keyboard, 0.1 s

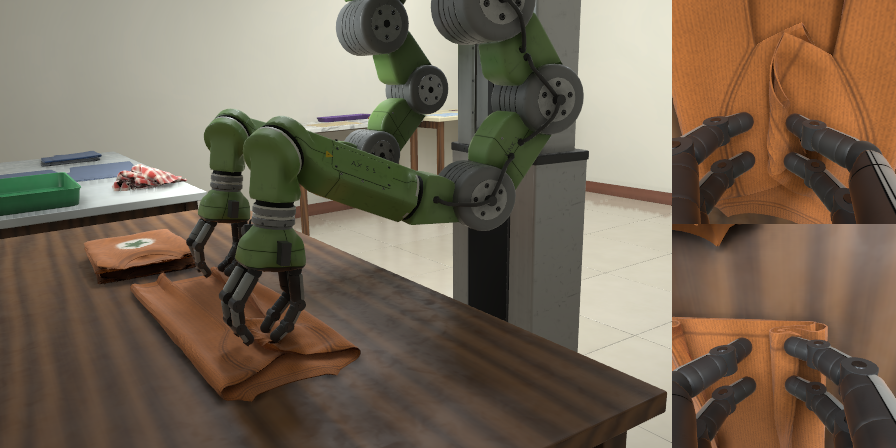R -236 349 1126, -14 99 -8, 86 16 49, 25, tips 18 -33 147, 18 8 147, -18 8 147, -18 -33 147. L -117 347 816, -14 99 -8, 86 16 49, 25, tips 18 8 146, 18 -32 146, -18 -32 146, -18 8 147. Base. Camera 1156, -1 24 97, 100 5 0

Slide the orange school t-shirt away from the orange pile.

R> a1 s1 x1 L> a2 s1 x1
